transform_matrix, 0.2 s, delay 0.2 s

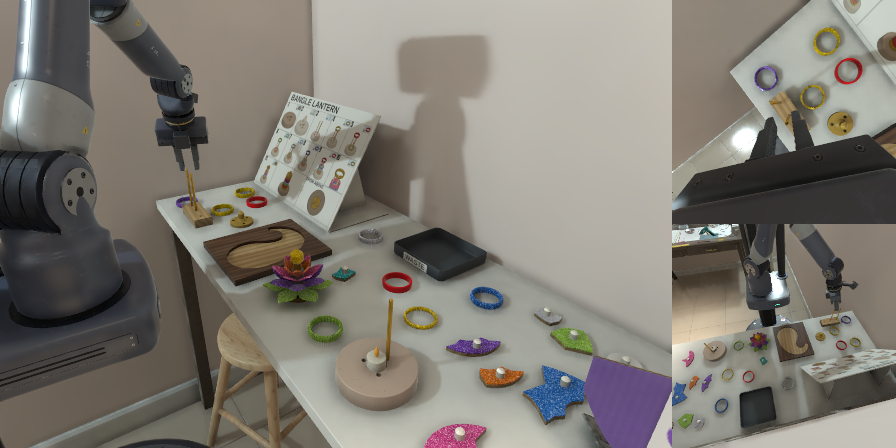R 338 396 946, 10 32 -94, 95 -31 0, 24. Base. Camera 127 -690 1286, 45 78 -44, 86 -50 0
matrix: 0.288 0.952 0.103 0.338 0.896 -0.306 0.321 0.396 0.337 0.000 -0.942 0.946; gripper: 0.024
base: 0.000 0.000 0.000

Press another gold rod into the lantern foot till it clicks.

matrix: 0.290 0.952 0.101 0.339 0.897 -0.307 0.318 0.395 0.334 -0.002 -0.943 0.905; gripper: 0.000
